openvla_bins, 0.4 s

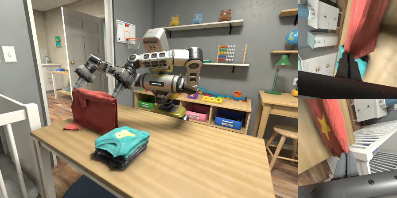R -408 -64 849, -35 85 -38, -40 -51 -76, 3. L -155 -14 688, -40 85 -36, 39 51 77, 3. Base. Camera 1143, 2 -96 -26

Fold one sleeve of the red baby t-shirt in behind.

151 154 172 140 130 112 6 151 154 171 144 132 118 5 128 128 128
